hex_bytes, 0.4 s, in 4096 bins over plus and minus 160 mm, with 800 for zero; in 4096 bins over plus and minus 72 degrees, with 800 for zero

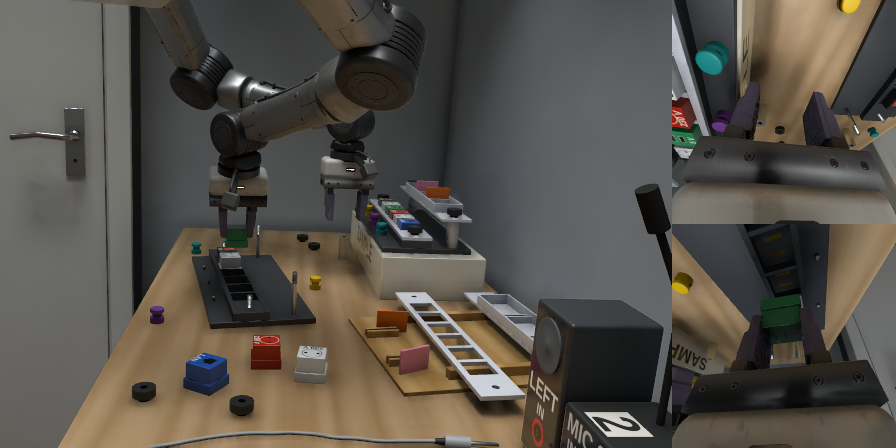R -159 250 1095, -5 97 24, -98 0 -21, 34. L 30 237 1207, 0 100 0, -98 0 -17, 49. Camera 362, 1 21 98, 100 -6 0

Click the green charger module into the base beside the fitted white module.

80F820A057E98087AFFFF8007FF8008008008007B5
